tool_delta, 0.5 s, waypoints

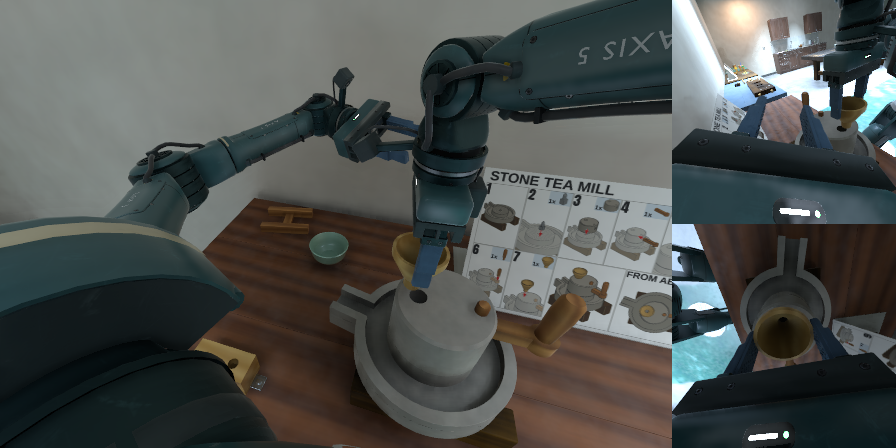R 110 262 268, -1 100 0, 20 0 98, 70. L 121 184 444, 74 0 -67, -61 40 -68, 48. Base. Head 42 38. Camera 540, 0 62 79, 100 0 0

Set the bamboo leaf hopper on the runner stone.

R497499504500500500492 L500500500
